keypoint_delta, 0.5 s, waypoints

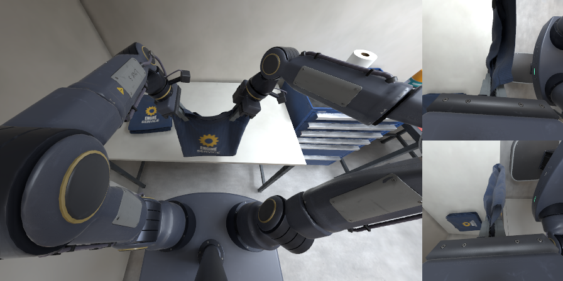R 79 389 356, -38 92 10, 0 11 -99, 8. L -94 388 356, 38 92 10, 0 10 -99, 8. Base. Head 0 57. Camera 1587, 0 84 54, 100 0 0

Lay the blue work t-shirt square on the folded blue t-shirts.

R499500500500501497500500506 L500500499500499506500500497 B601602543
